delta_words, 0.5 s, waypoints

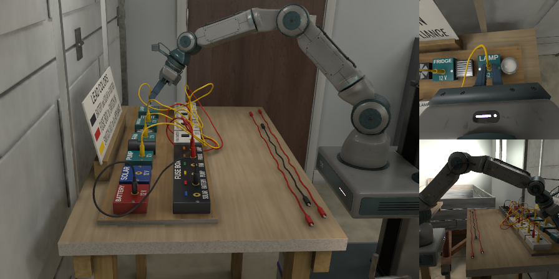R -188 397 1440, -57 82 -5, -8 0 100, 11. Base. Camera 1266, 1 36 93, 100 -3 0

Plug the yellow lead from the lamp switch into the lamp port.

R right 1 down 14 tipaway 0 close 11 B500500500
